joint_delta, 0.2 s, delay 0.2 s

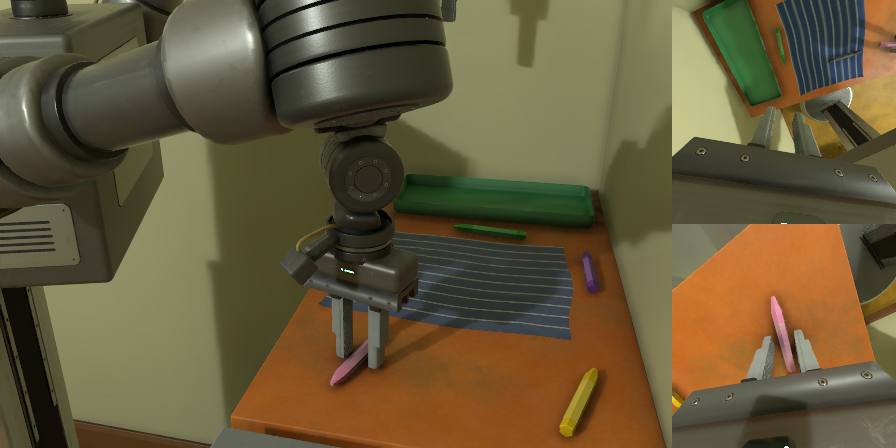R joints 113 36 -114 134 -70 7 -48, 400 -237 876, 0 0 -100, -80 60 0, 29. L joints 146 -3 -142 69 -65 71 99, 556 121 1185, 0 0 -100, -79 -62 0, 26. Torso joints 637. Base. Camera 337 -831 1283, 6 92 -40, 100 -8 -2

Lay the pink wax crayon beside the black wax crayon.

R499500500499500500503480 B500500500
